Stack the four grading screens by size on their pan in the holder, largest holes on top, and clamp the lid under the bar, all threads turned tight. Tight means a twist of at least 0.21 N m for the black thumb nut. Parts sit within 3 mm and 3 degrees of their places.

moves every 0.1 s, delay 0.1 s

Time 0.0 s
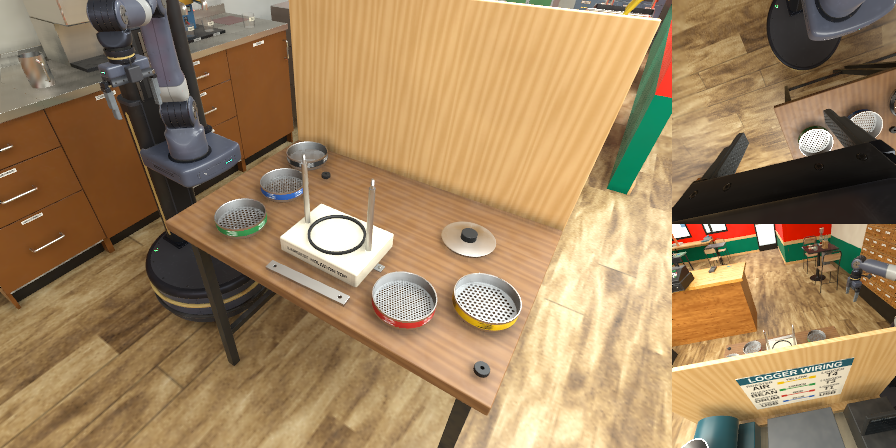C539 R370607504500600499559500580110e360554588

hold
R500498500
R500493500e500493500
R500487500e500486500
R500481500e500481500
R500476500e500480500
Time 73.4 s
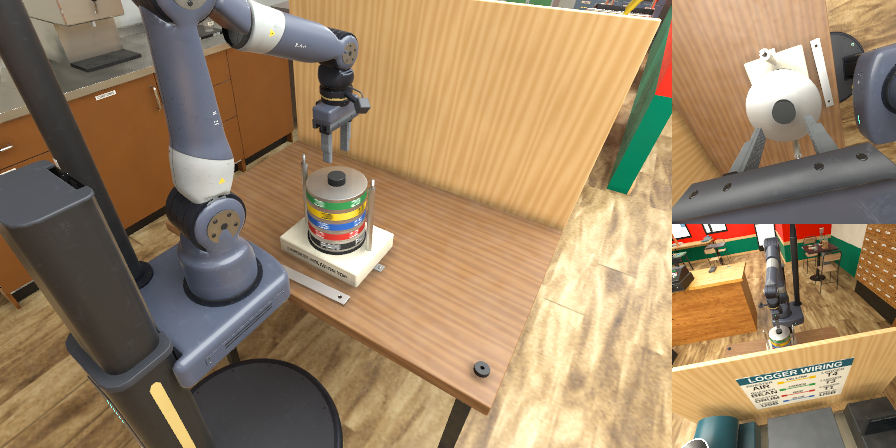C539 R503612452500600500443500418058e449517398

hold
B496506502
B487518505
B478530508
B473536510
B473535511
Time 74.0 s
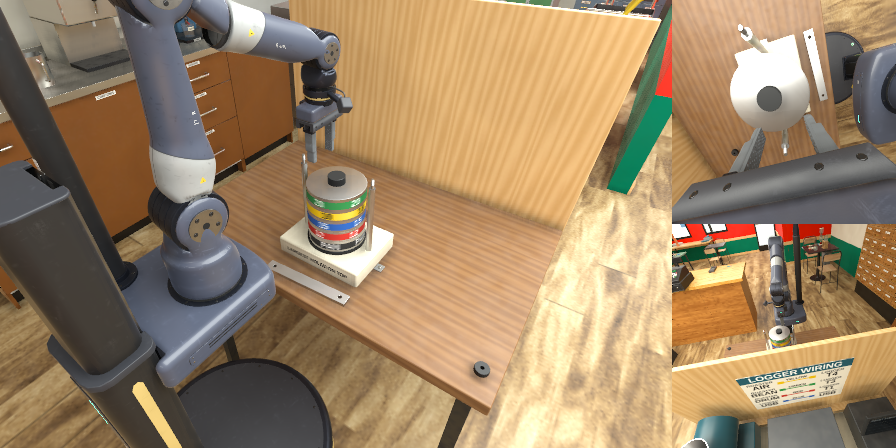C539 R488612454500600500445500417058e435517399

B479527509
B489515505
hold
hold
hold
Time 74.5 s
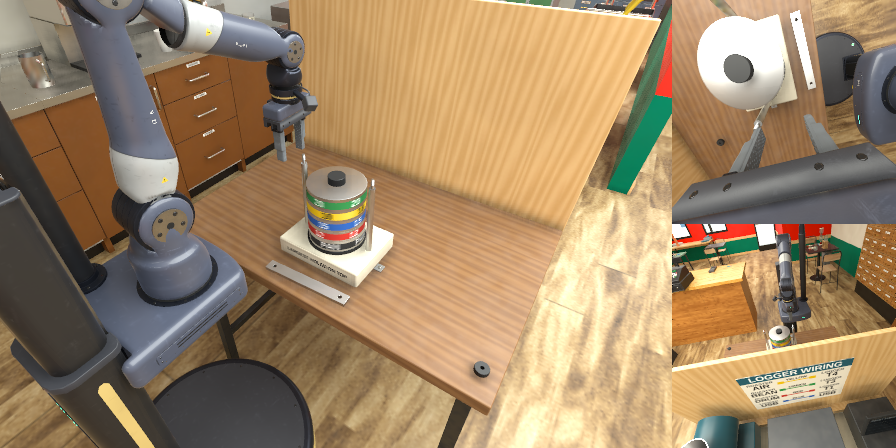C539 R477612455500600500446500416058e426517399

hold
hold
hold
R503503485500500500490
R506507469
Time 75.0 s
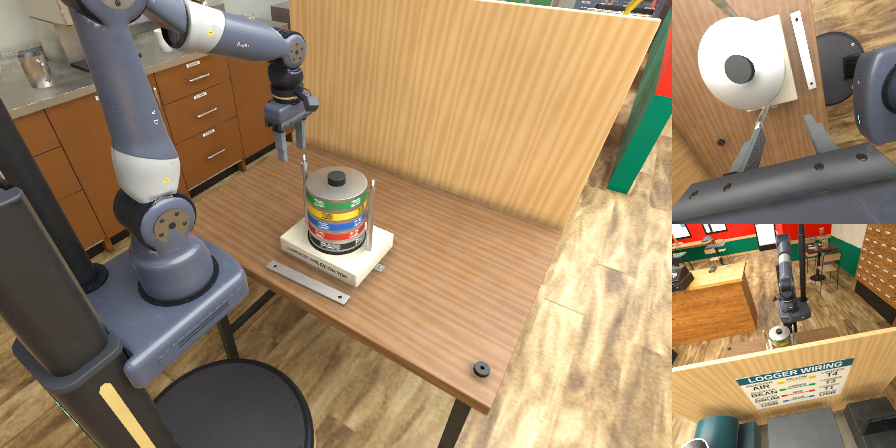C539 R478613450500600500446500416054e425516398

R509515454
R510523448
R510532448500499500500
R509540453
R507549463
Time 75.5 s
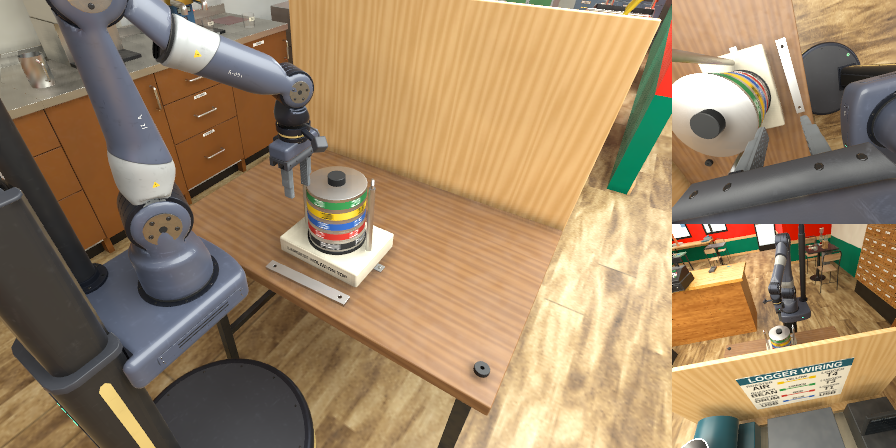C539 R483629425500600501447500415048e425516395

R505556473
R503561484
R501562493
R500563498
R499561500
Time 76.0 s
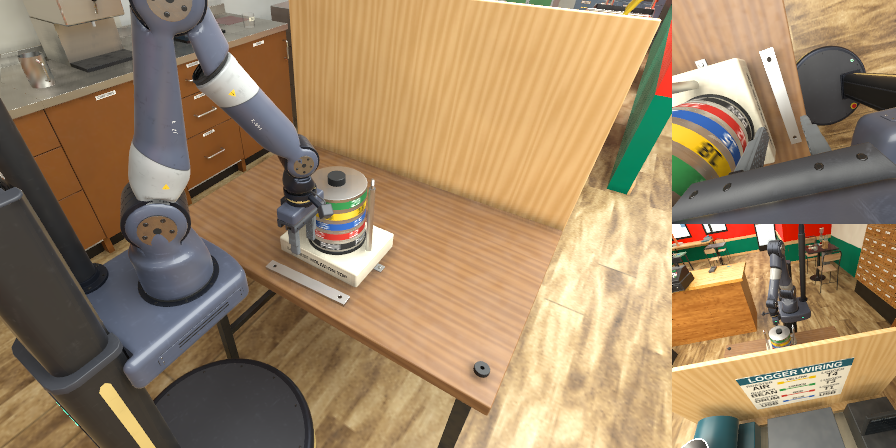C539 R484659419500600500447500415048e453523406

R499550500
R499536500
R500518500
R500506500
hold
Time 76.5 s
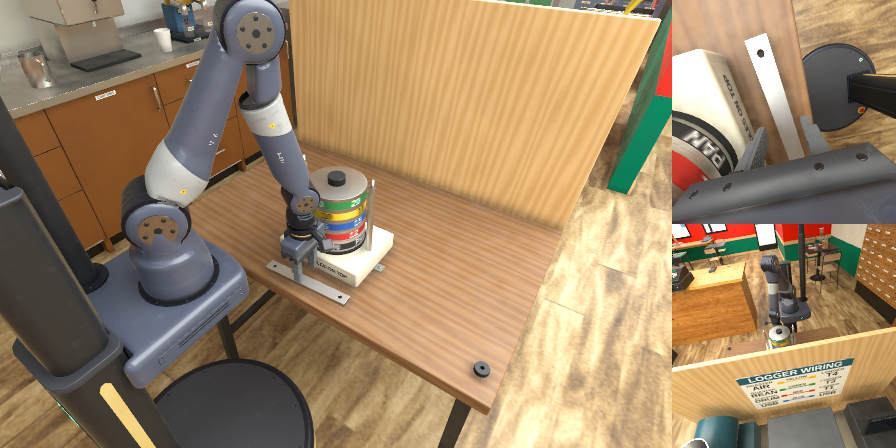C539 R484675419500600500447500415048e470534413

hold
R500509500500499500500
R501519500
R501522500
R500519500
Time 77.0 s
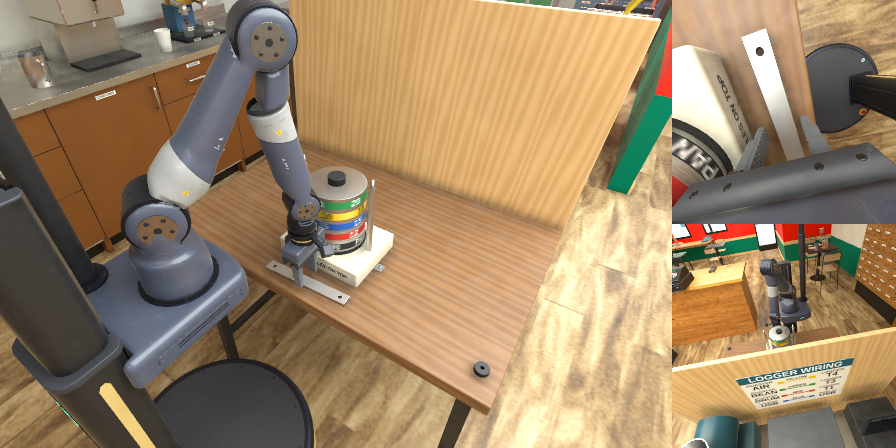C539 R485682419500600500447500415048e476539416

R499511500
hold
R500500499
hold
R500500500500500500460
R500499500500500500460
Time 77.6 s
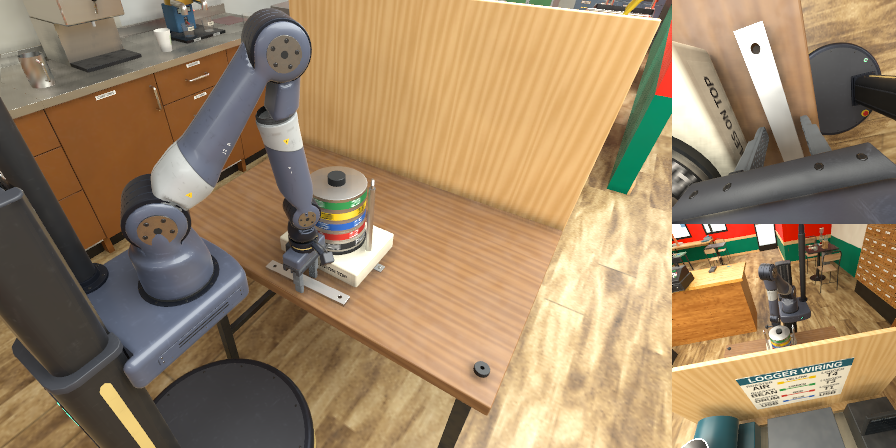C539 R484685419500600500447500415048e479542417

R500499500500500500460
R499500499500500500464
hold
hold
R500497500
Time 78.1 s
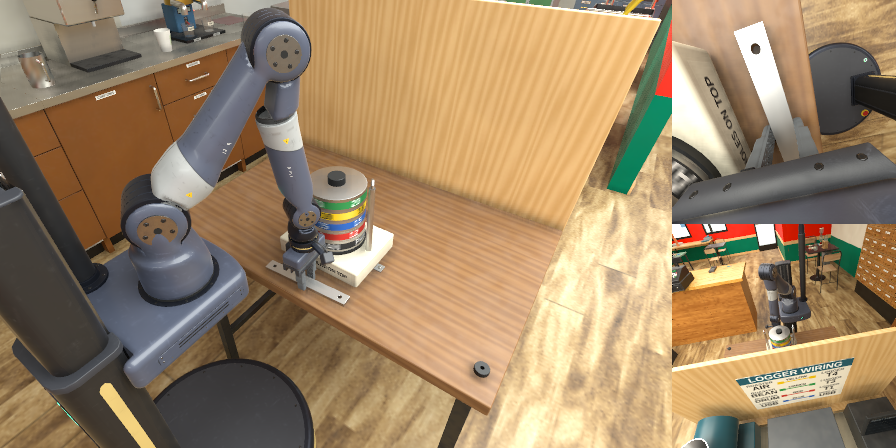C539 R484685419500600500447500415029e479542417

R500484500
R500468500
R499451500
R500440500
R500436500
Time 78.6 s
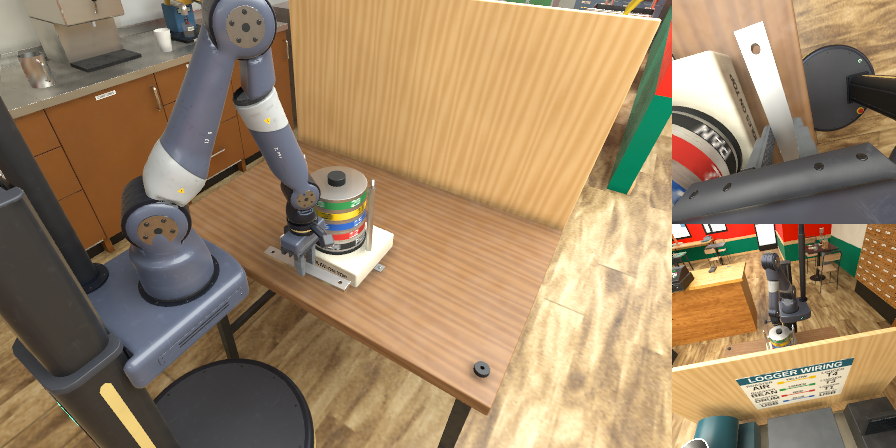C539 R484662419500600500447500415029e460527409

R501435501
R504435506
R508438512500501500500
R513441521500502500500
R518446529500502501500
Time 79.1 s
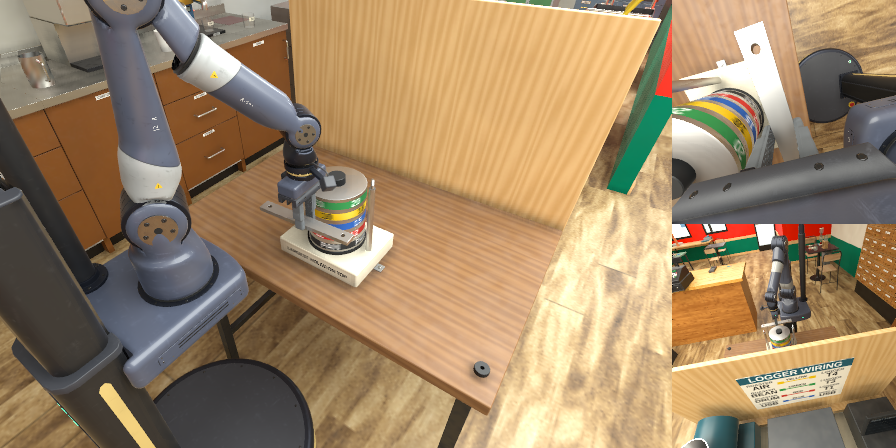C539 R487631424501600500446500416029e430517397

R523453537500502501500
R526460543500502500500
R527471546500502500500
R526482545501502500500
R519498533
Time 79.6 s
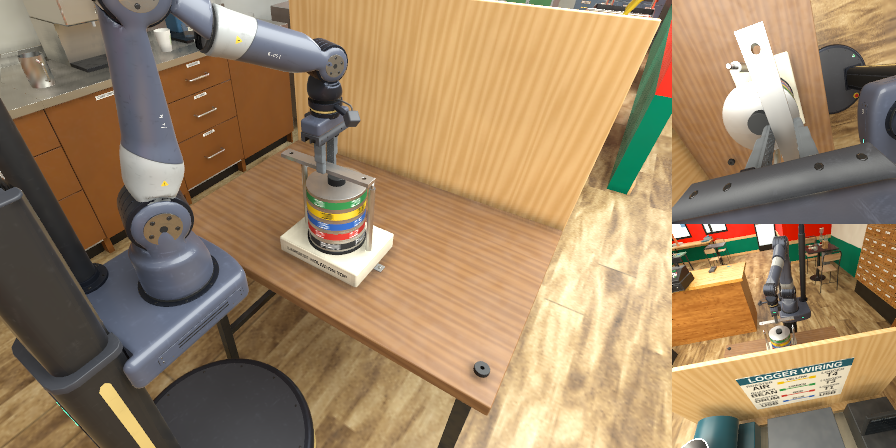C539 R500613447500600499443499418029e437519404

R511508518
R505508507
hold
hold
hold
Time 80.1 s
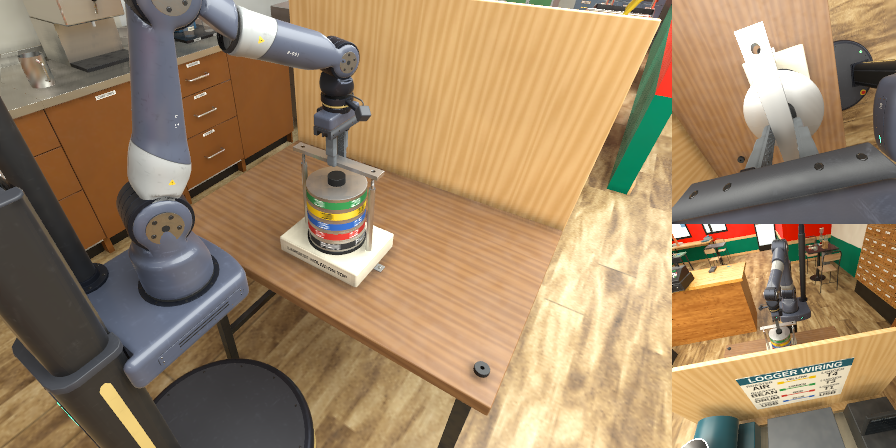C539 R503615452500600500443500418029e442520408

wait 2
R500502499
R500504499
R500505499
R500505499
R499505499
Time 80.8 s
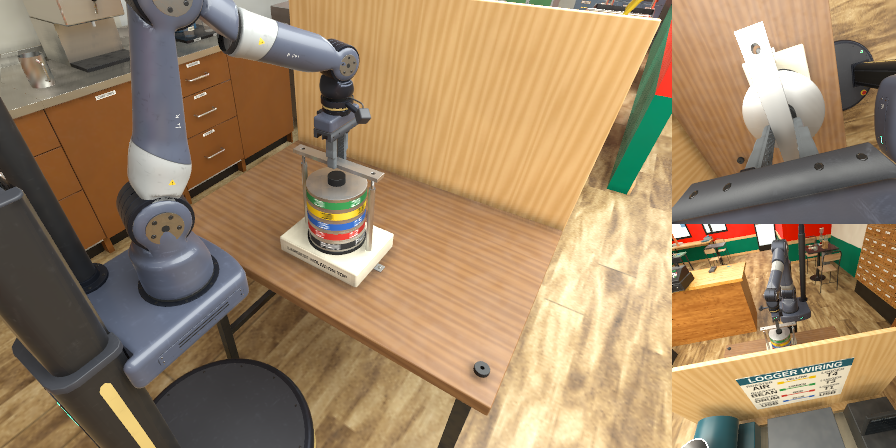C539 R503617452500600500443500418029e442520408

R499505500
R500504500
R500504499
R500505499
R500505500
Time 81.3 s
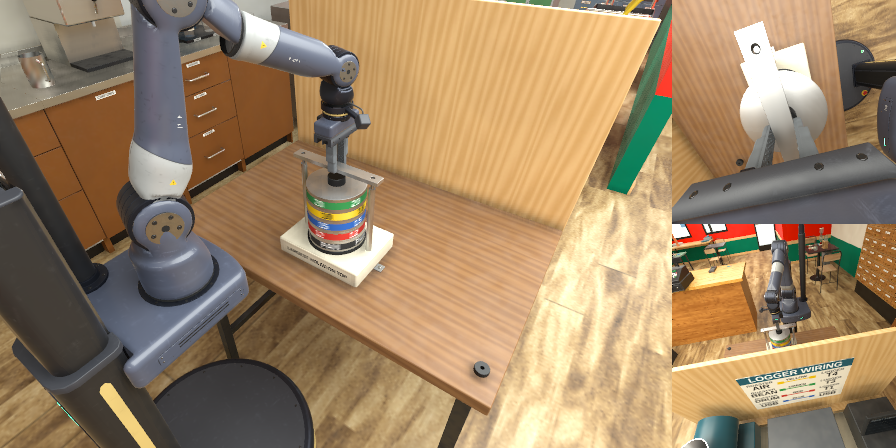C539 R503620452500600500443500418029e444521409

R500505500
R499504499
R499505499
R500505499
R500504499
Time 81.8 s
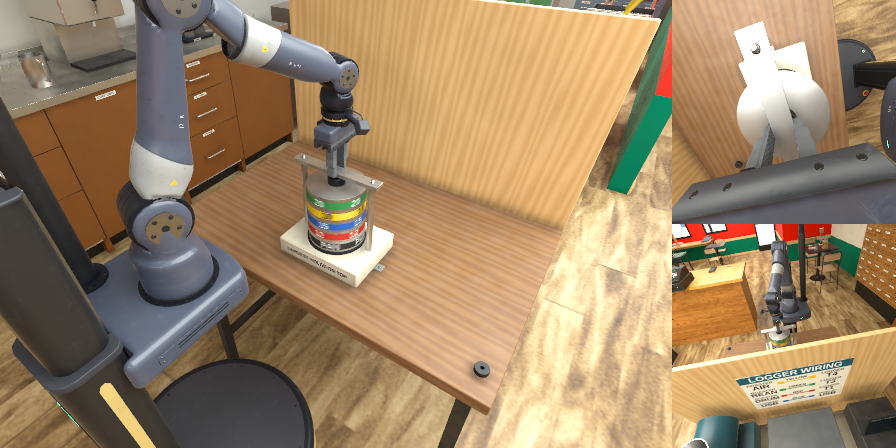C539 R503623452500600500443500418029e445521410

R500502499
hold
hold
R500501500500501500515
hold
hold
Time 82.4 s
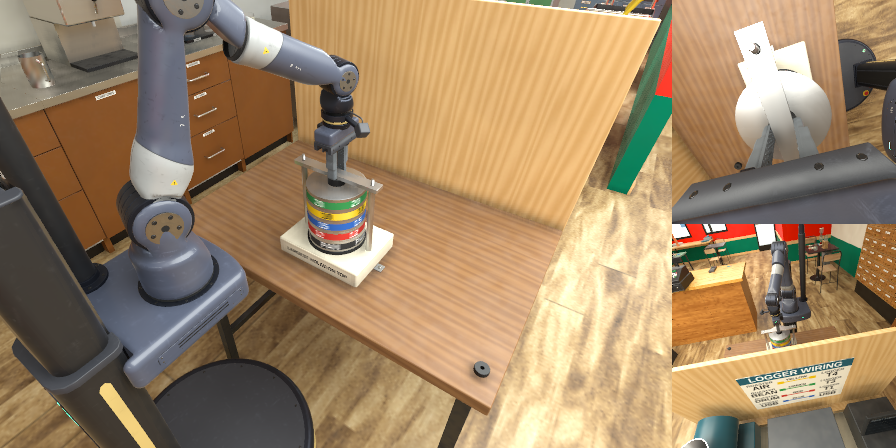C539 R503624452500600500442500418035e445522410

hold
R499496499500500500504
R499484500
R500473503500499500500
R499474512500498500500
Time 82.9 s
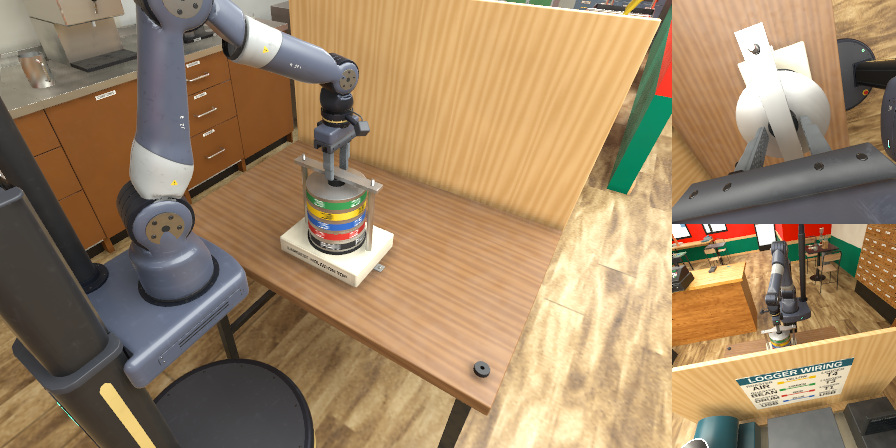C539 R503620452500600500442500418048e443521409

R498484525500496500500
R496500543500494500500
R495514556500493500500
R494523561500491500500
R494528560500490500500
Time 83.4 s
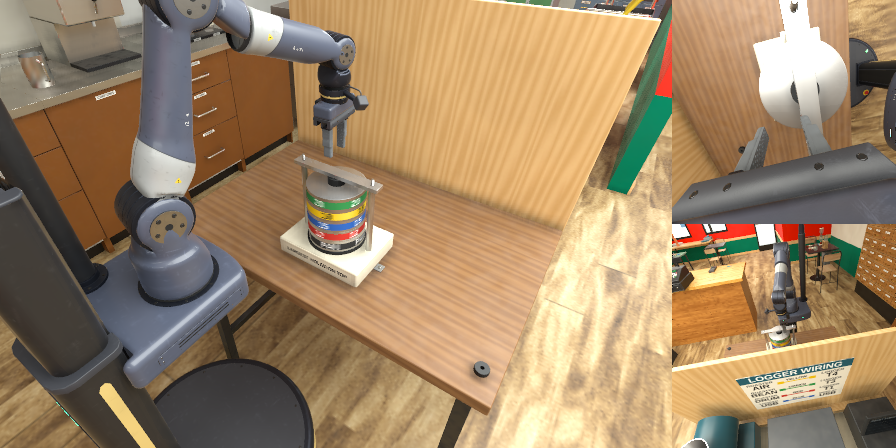C539 R501620476500600499453499412048e448526421

R494531557501490500500
R494533556501489500500
R495535556501489500500
R495537556501489500500
R495538553501489500500
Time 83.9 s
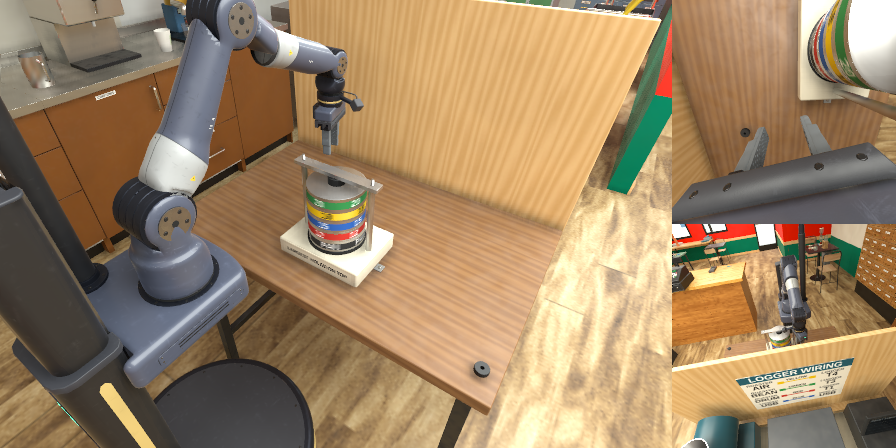C539 R498636504500600499469499405048e456542445

R495540553501488499500
R495542551501489499500
R495544549501490500500
R496547545501491500500
R497548539501492500500
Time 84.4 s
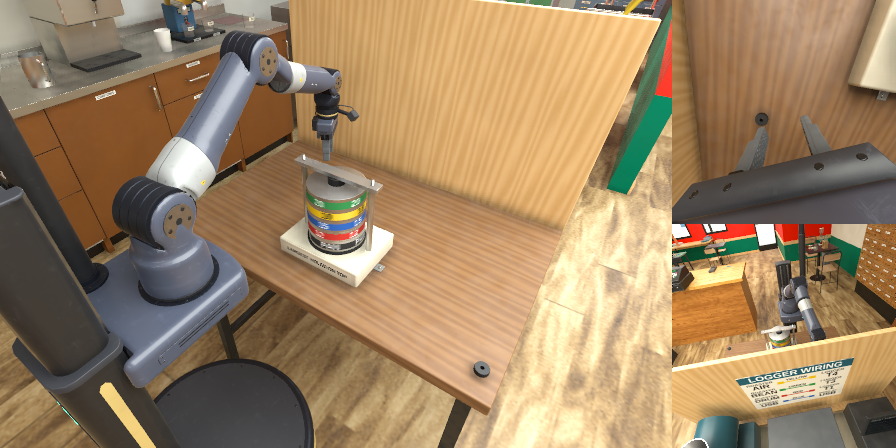C539 R495658532500600499489499401048e459570466

R498542527501494500500
R499532515501496500500
R501517505
hold
hold
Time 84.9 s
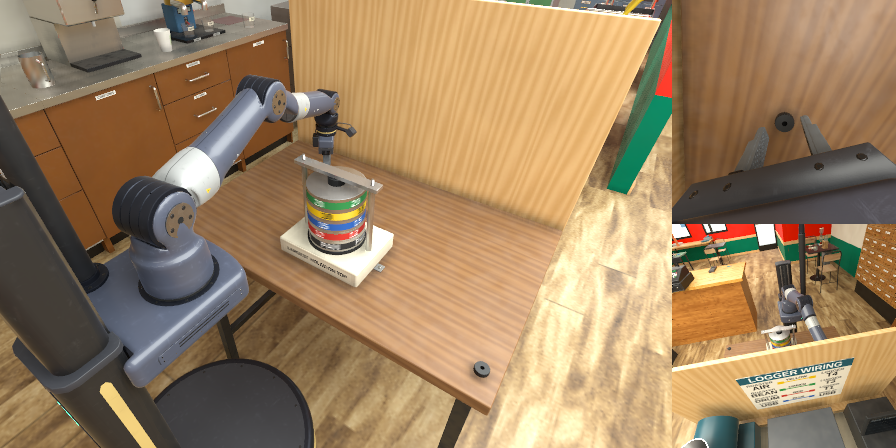C539 R494675543500600499497499400048e460586472

hold
hold
R500499499
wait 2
R498507498
R496515498
R496519499
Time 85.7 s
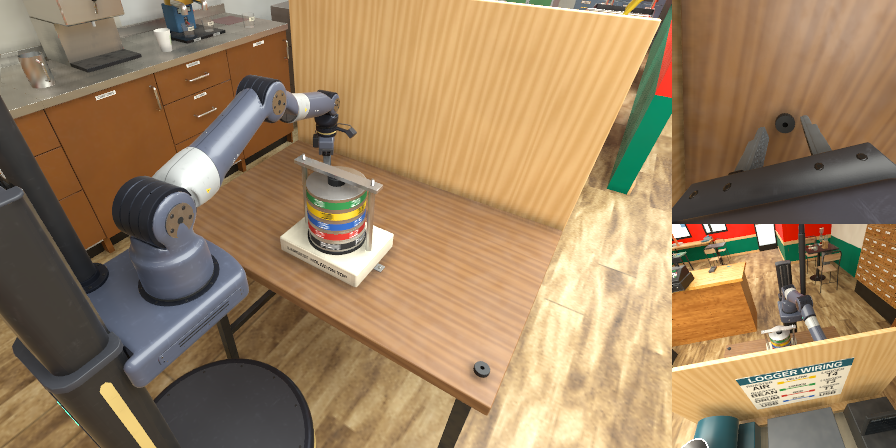C539 R494678542500600500497500400048e460587472

R498517499
R499510499
hold
hold
hold
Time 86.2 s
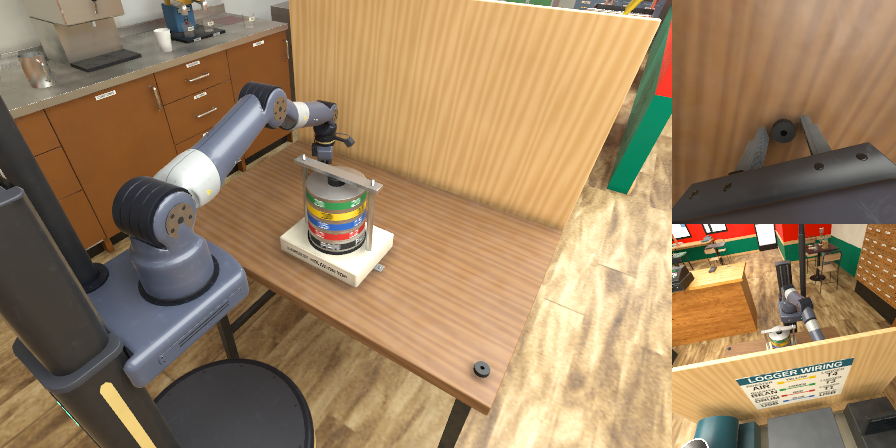C539 R493684542500600500497500400048e460590473

R500499499501500500460
R500499499501500500460
R501499499500500500460
R500499499500500500466
hold
hold
